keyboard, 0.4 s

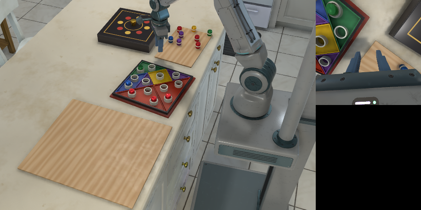R 5 1019 1437, -1 100 0, -26 0 97, 37. Base. Camera 1096, 0 69 72, 100 0 0

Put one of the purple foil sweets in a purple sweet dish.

> d63 w75
